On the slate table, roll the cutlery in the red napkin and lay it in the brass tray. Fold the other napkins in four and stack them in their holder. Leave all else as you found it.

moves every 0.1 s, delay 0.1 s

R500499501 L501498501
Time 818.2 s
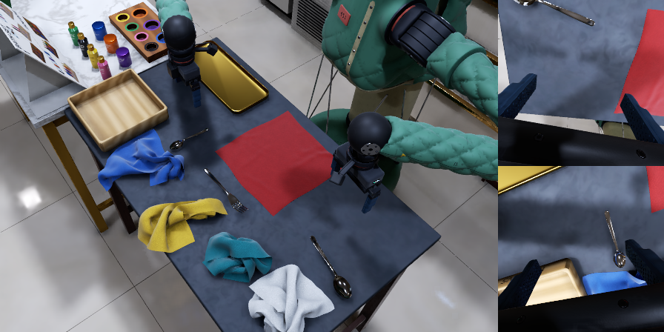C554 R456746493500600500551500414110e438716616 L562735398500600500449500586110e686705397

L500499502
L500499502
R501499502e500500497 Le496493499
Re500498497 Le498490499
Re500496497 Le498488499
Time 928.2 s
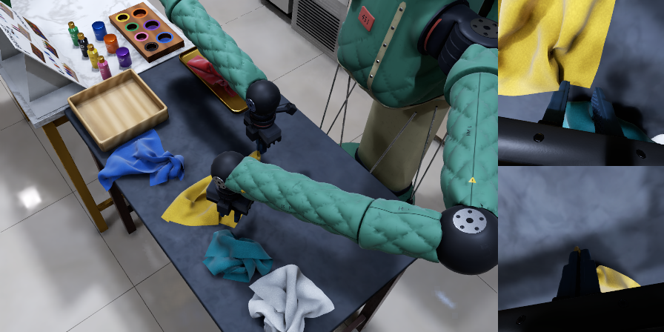C554 R511765453501600500559500419002e442680554 L489770400497600502590504456030e596676339

R501499501 L505518502499505500500
L502512502500503501500
L500506501
L501503501500500500500
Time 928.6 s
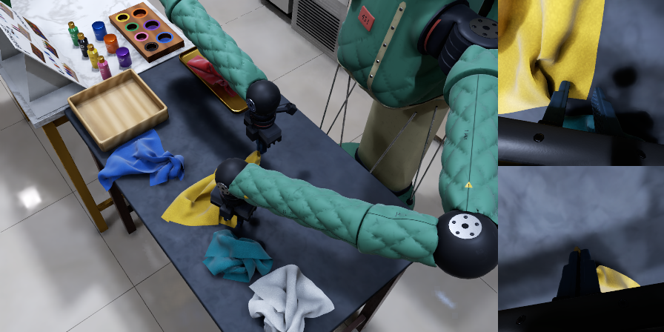C554 R511765453501600500559500419002e442680554 L491776401496600502587504451030e596680339

L501502501
hold
L500500501
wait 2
L500500502500500500495
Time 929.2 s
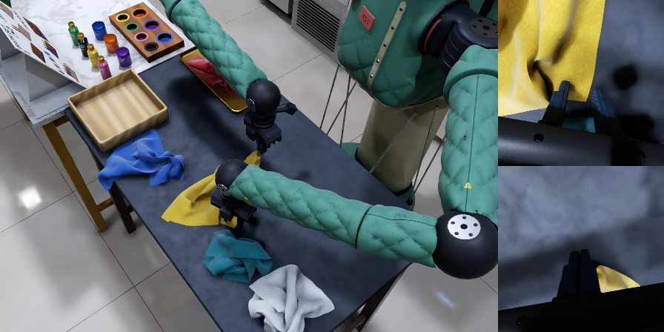C554 R511765453501600500559500419002e442680554 L491777401497600502587503451030e595680339

L499500502500500500490
hold
L499500503500500500490
L498500503
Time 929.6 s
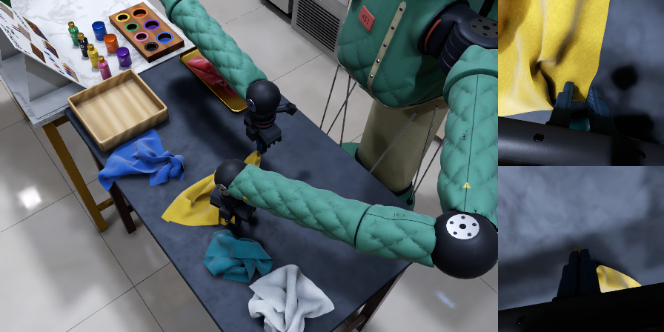C554 R511765453501600500559500419002e442680554 L490777401497600502587503451012e595680339

L498500503500500500497
L498500502
L498500502500500500494
L498500503500500500494
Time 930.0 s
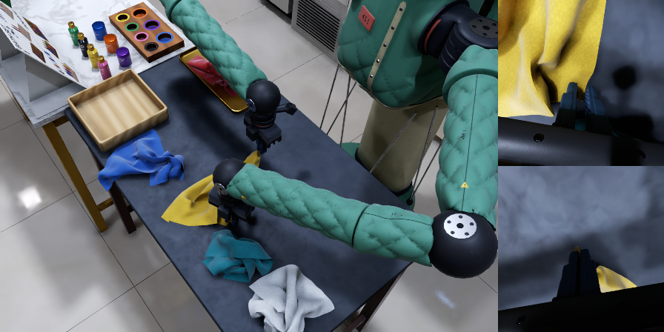C554 R511765453501600500559500419002e442680554 L489777401497600502587504451008e594680340

L499500503
L498500503
L498500503
hold
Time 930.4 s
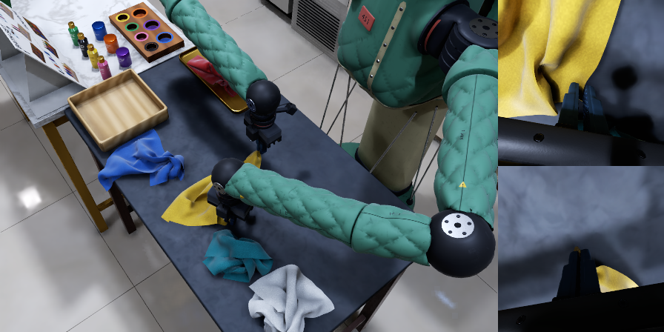C554 R511765453501600500559500419002e442680554 L488777402497600502587504451008e593680340

L499500502
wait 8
R500498501 L500498502
R500497501 L500495502e494497502
R501495502 L501490503499500499500e494495502
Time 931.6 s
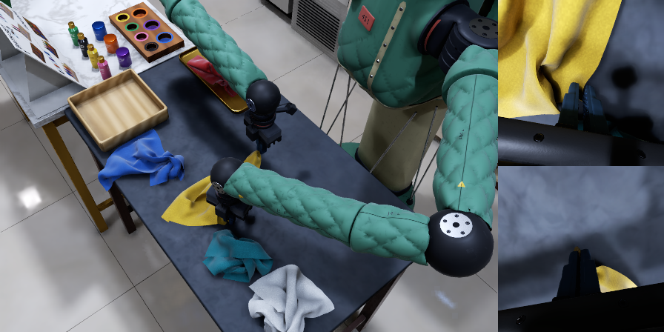C554 R510765453501600500559500419002e442680554 L488776402497600502587503451008e592680340

R501493503499500501500 L501484504e491494504
R502493504 L501482505499500498500
R502488503 L500477505
R503486503 L500474506499500499500
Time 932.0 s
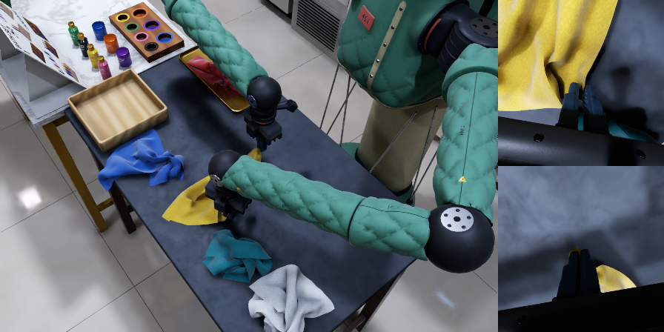C554 R511762454500600500559500419002e442678555 L488769404499600501587501451007e592675341

R504483504 L501471507499501499500
R507477507 L500466509500503499500e493486504
R510472509e501485503 L499462511500505500500
R512468511e501482504 L498459514500506500500
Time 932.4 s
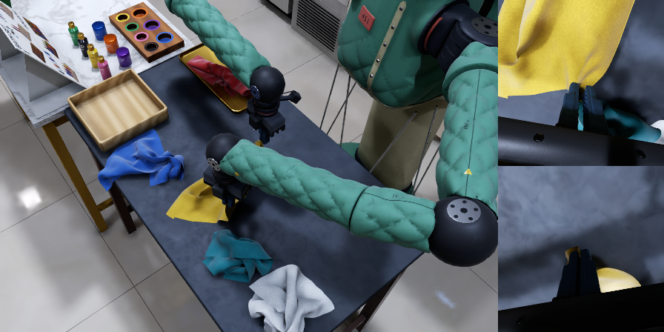C554 R513753456500600499559500419002e442672556 L488756407500600500585500448007e591669341

R514467512500499499500e501484505 L498460515500507500500
R514466512 L498461515500508500500
R515466513501499500500 L497462517500508500500
R515464512 L497461518500508500500
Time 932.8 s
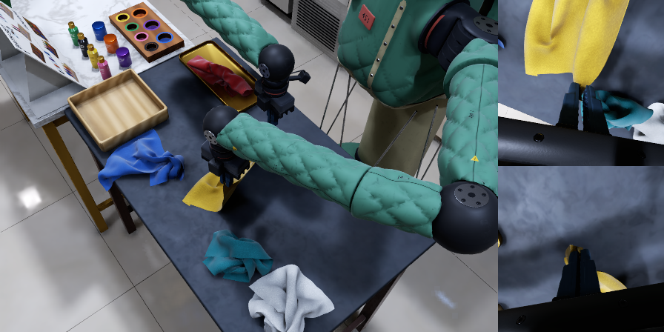C554 R520737461500600500560500420002e443664558 L486738414500600500578500437007e590661343

R514465513500499500500 L498461519500508500500
R513465513e503482508 L498462519500507500500e487484509
R513466514e503481508 L497463521500507500500e486483510
R512466513e503482507 L498464523500507500500e485485511
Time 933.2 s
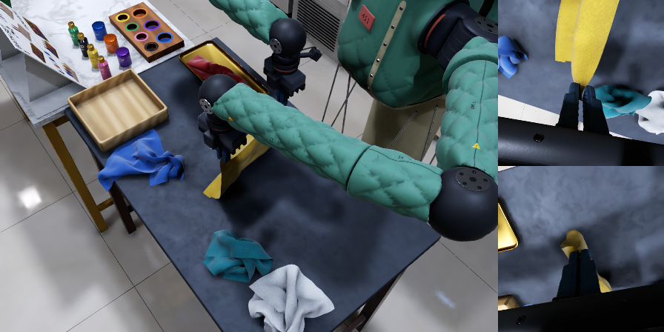C554 R525725465500600499560500420002e445655560 L485724420500600500572501430007e587654346

R512465513e503483509 L498464524500507500500
R511465514e503484511 L498465525500506500500
R511466513e503485510 L498467525500506500500
R510469513e503488509 L498470524500506500500
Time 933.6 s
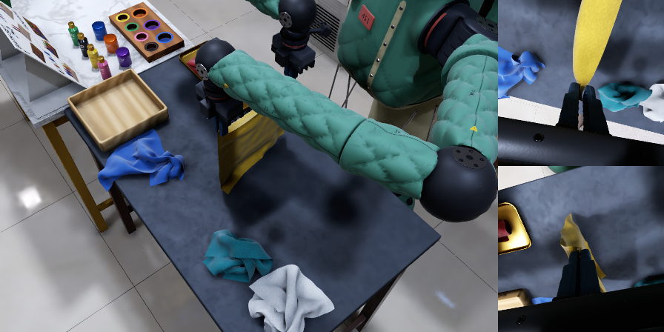C554 R529710471500600499560499420002e447645564 L484710430500600500565501424007e582646350

R509474511501499500500e502489508 L498475521500505500500
R506481508 L499482515500503499500
R504488505 L499488510
R502494503 L500494504500501500500
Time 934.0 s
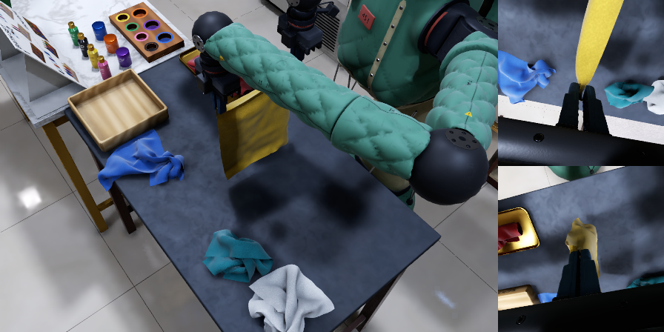C554 R532702474500600500561500421002e448640566 L484702437501600500561500421007e578642354

hold
hold
R502499500
hold
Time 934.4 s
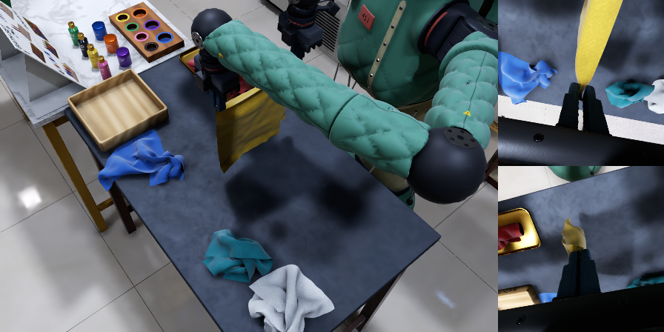C554 R532702474500600500561500421002e448640566 L484702437500600500560500420007e578642353

hold
hold
L501499500
hold
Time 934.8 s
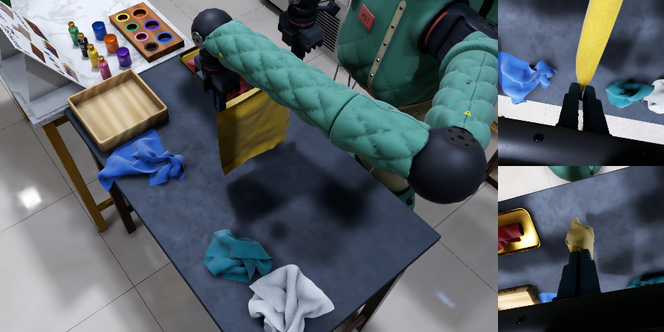C554 R532702474500600500561500421002e448640566 L484702437500600500560500420007e578642353

R502499500
hold
R501499501
hold
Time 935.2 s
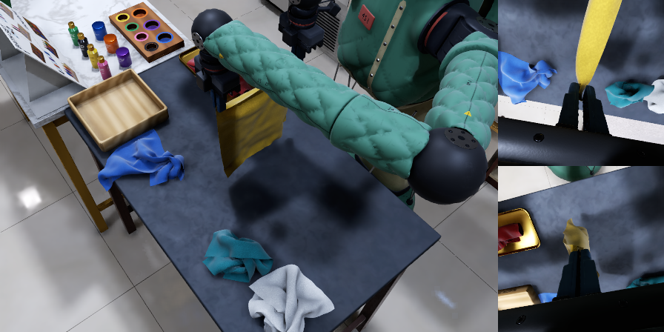C554 R532702474500600500561500421002e448640566 L484702437500600500560500420007e578642353

hold
hold
hold
hold
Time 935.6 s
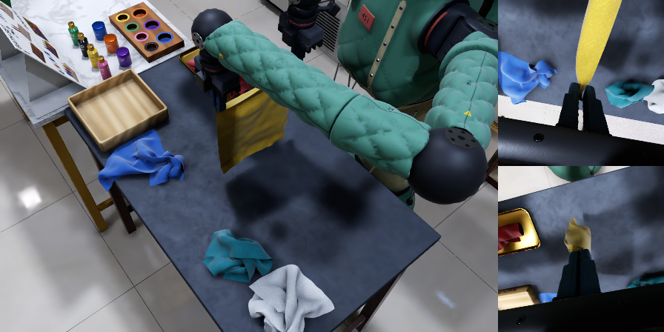C554 R532702474500600500561500421002e448640566 L484702437500600500560500420007e578642353

hold
hold
hold
hold
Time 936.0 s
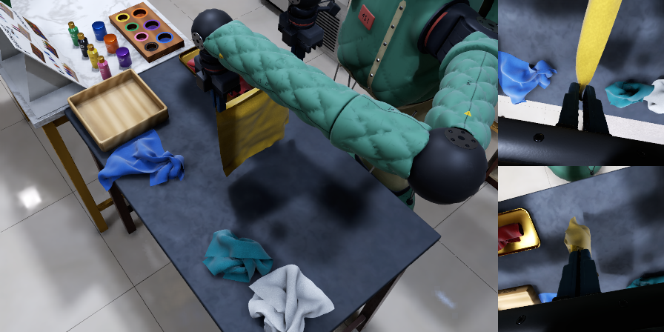C554 R532702474500600500561500421002e448640566 L484702437500600500560500420007e578642353

hold
hold
hold
hold
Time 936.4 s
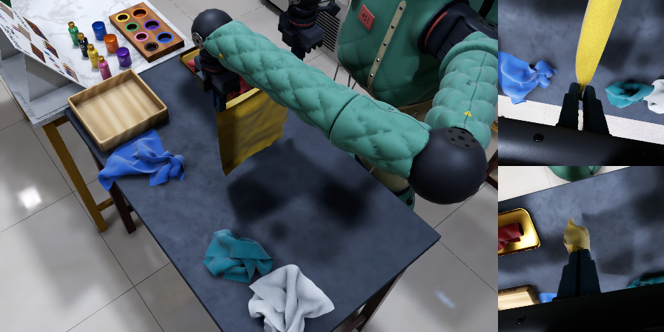C554 R532702474500600500561500421002e448640566 L484702437500600500560500420007e578642353

hold
hold
hold
hold
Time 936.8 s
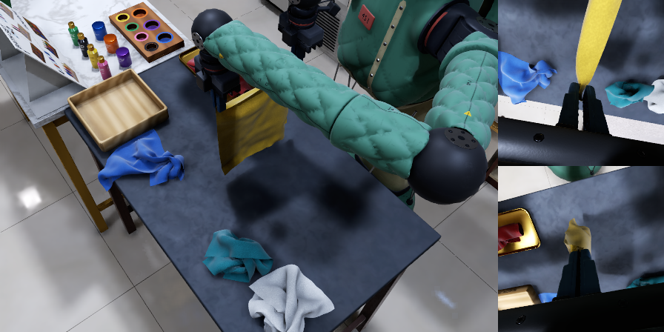C554 R532702474500600500561500421002e448640566 L484702437500600500560500420007e578642353

hold
hold
hold
hold
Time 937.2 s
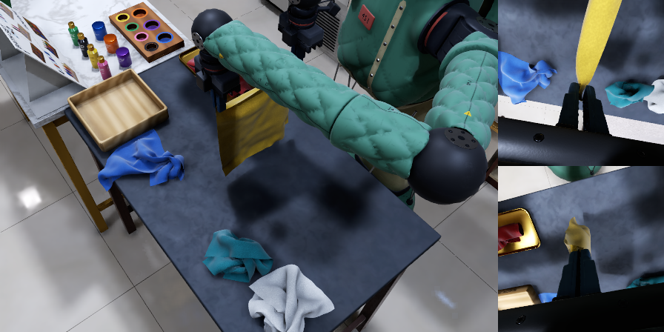C554 R532702474500600500561500421002e448640566 L484702437500600500560500420007e578642353

hold
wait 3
R502502500 L501501501
R502505500 L502505500
R503511498 L503511498
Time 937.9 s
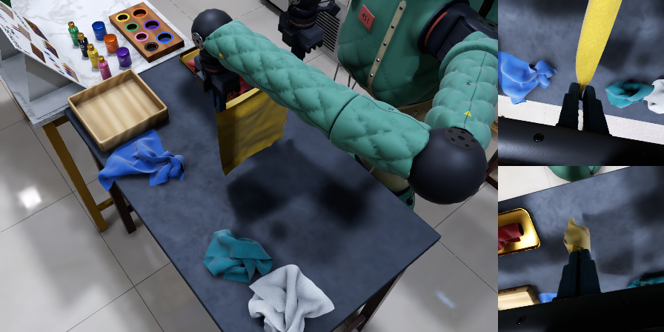C554 R532703474500600500561500421002e448641565 L484703437500600500560500420007e578643353

R504516497 L504516496
R507520495 L505521495
R508522492499500500500e497514486 L506522493e503514494
R510523491e498513483 L509522490e506513493
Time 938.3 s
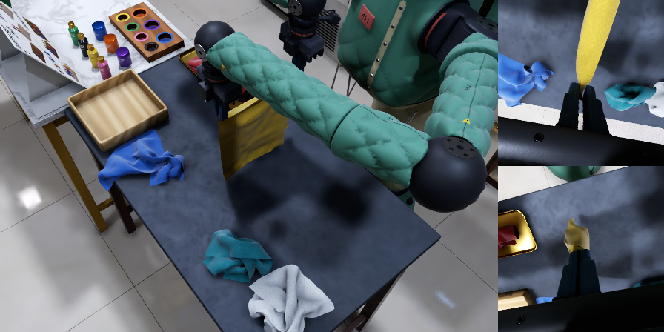C554 R534710472500600500561500421002e447645560 L485711435500600500560500420007e580647351

R511521490 L511521488e508514492
R512519487 L511520487
R512518486 L512518486
R513518486 L512517485
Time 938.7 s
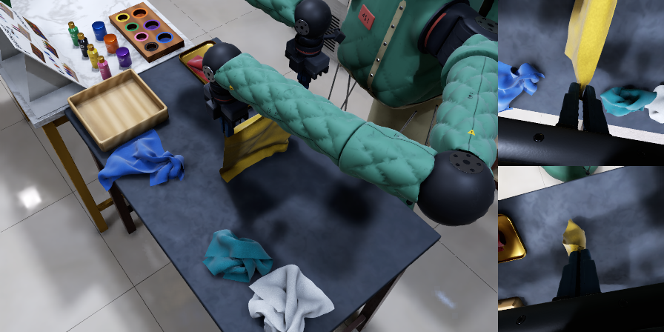C554 R538720467500600500561500421002e447649549 L489720429500600500560500420007e585652347

R514516485 L513516485
R514516484 L513516484
R514516484 L513515484e515511492
R514515484 L514514484e515509493
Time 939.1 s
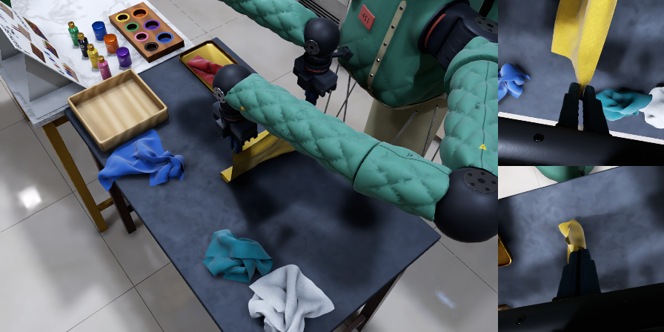C554 R544727460500600500561500420002e449653537 L494727422500600500560500420007e593657343

R514514484 L514514484
R515513484e506510475 L514514484
R514514484e507510476 L514514484
R514513483 L514513483
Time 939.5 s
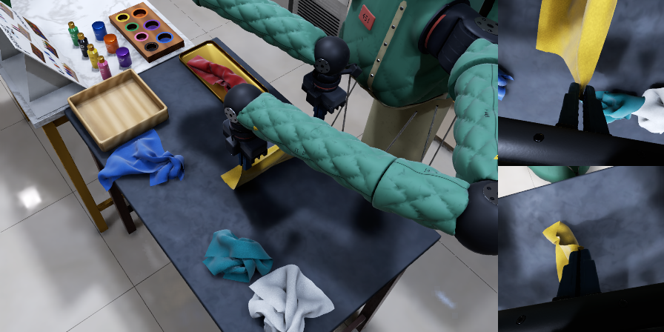C554 R549734452500600500561500421002e452656525 L500734414500600500560500420007e601660339

R514514483 L514514483
R514514484 L514514484
R514514485 L514514484e516510495
R514514484 L514513484e517508495
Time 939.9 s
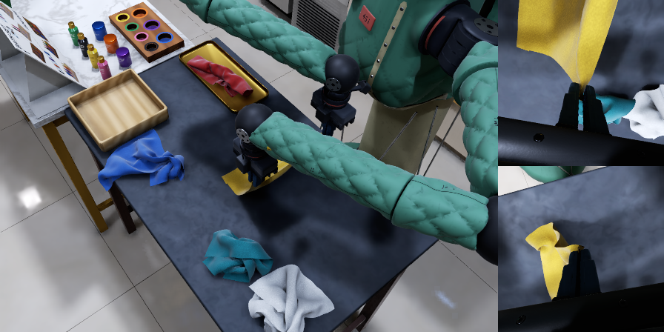C554 R555741444500600500561500421002e456661514 L506741407500600500560500420007e610665337

R515514483 L515513484
R515513483 L515513483
R515512484 L514512483
R513511484 L513511484
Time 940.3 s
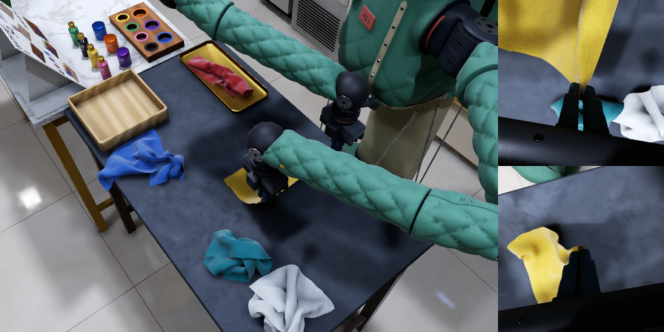C554 R562748436500600500561500421002e461665504 L513747398500600501560500420007e619668334

R511509487 L511509487
R508505491 L508506491
R506502495 L505502496
R503500499 L503500499
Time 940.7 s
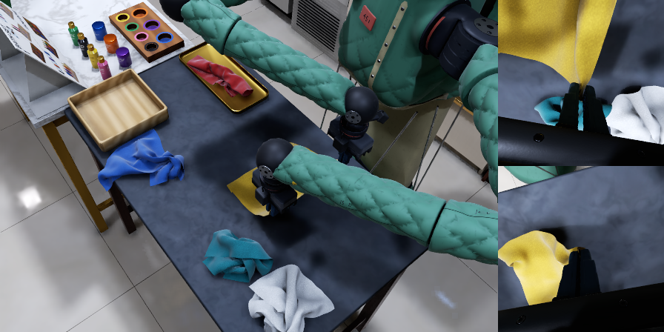C554 R565751431500600500561500420002e464668499 L516751393500600501560500420007e624670333

hold
R500499501
hold
L500498501
hold
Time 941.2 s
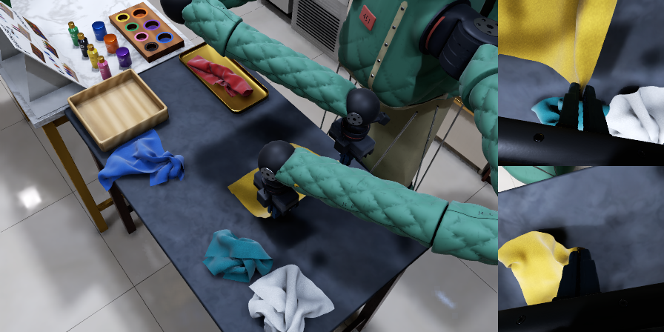C554 R566751431500600500561500421002e464668498 L517751393500600500560500420007e625671333

L500498502
R500498502 L499498502
hold
hold
hold
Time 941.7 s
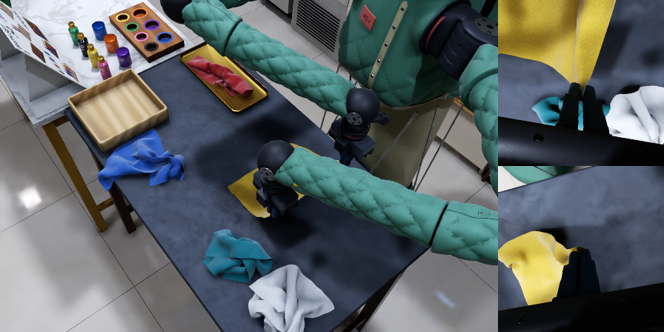C554 R565751431500600500561500421002e464668499 L516751393500600500560500420007e624671333

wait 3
R500495501 L501494502e497496501
R500490502 L501490502e500495500
R501482502 L500482502
R501476502 L500475502
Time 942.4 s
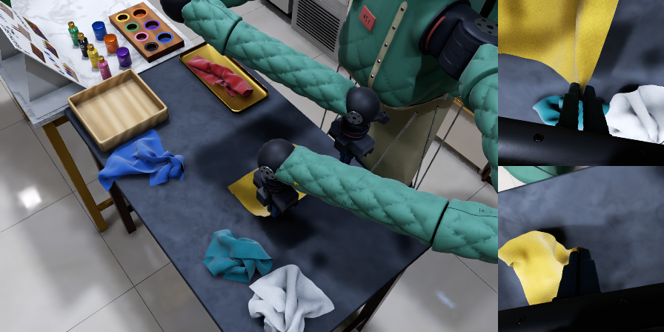C554 R565748431500600500561500420002e464666499 L516749393500600500560500420007e625668334

R500470502e501484504 L500469502
R500465502 L500465502
R500464502 L499463502
R499465502 L500464502e500487502
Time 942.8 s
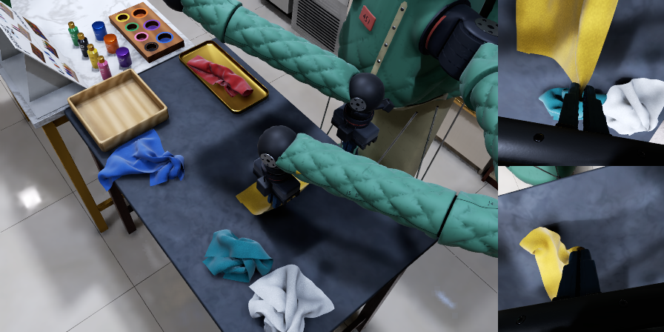C554 R565736431500600499561499420002e464657502 L516736393500600500560500420007e626664334

R499464502 L499463502e500485502
R499464503 L499464503
R500463503 L499463503
R500465503 L499465503
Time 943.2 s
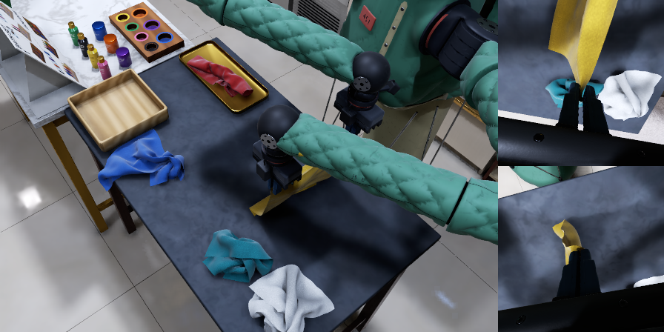C554 R565721432500600499561499421002e464650505 L516721394500600500560500420007e627658335

R499468503 L499467503
R499471503e500488506 L499472503e497489503
R499479503e500492505 L499479503
R500487502e500497502 L500486503
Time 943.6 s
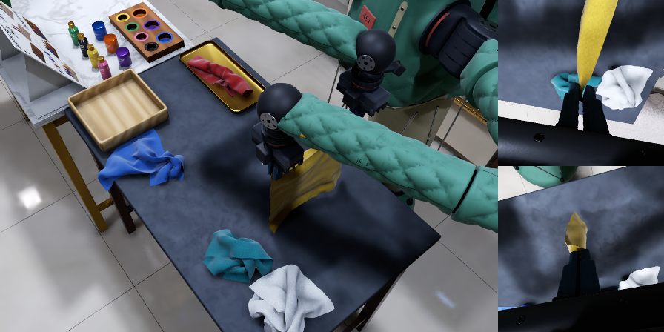C554 R564708432500600499561499421002e464643508 L515709394500600500560500420007e626653336

R500494502 L500493502
hold
hold
hold
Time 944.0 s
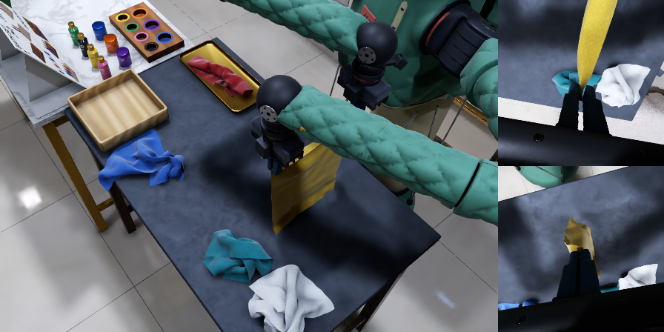C554 R564707432500600500561500421002e464643508 L515706395500600500560500420007e626652336

hold
hold
hold
L501499502
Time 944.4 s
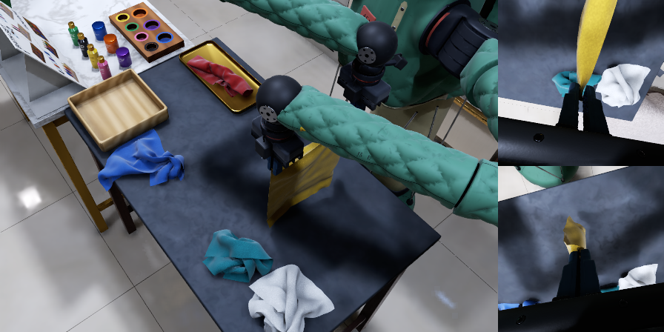C554 R564707433500600500561500421002e464643508 L515706395500600500560500420007e626652336

hold
hold
L500498502
hold
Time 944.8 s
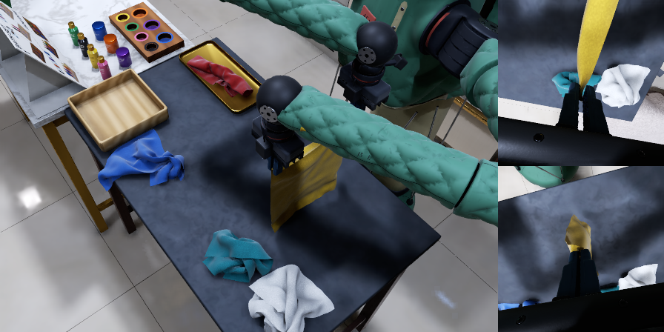C554 R564707432500600500561500421002e464643508 L515707395500600500560500420007e626652336

hold
hold
hold
hold
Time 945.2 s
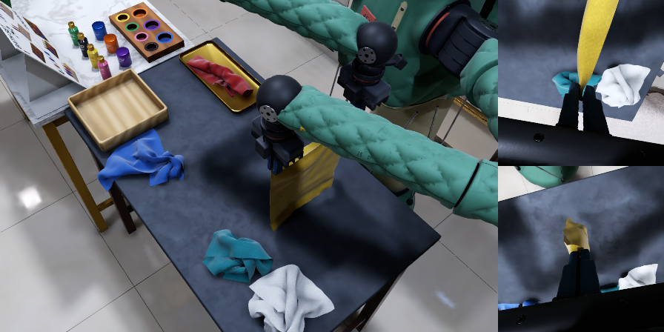C554 R564707433500600500561500421002e464643508 L515707395500600500560500420007e626652336

hold
hold
hold
hold
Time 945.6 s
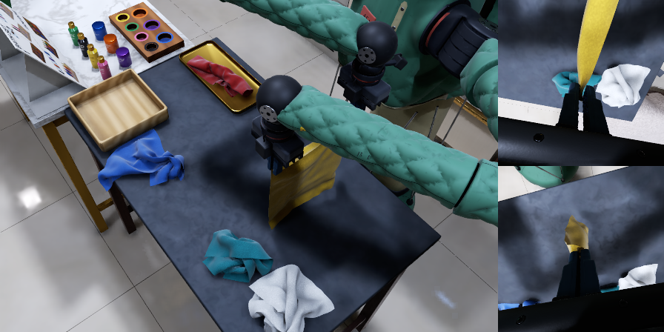C554 R564707432500600500561500421002e464643508 L515707395500600500560500420007e626652336

hold
hold
hold
hold
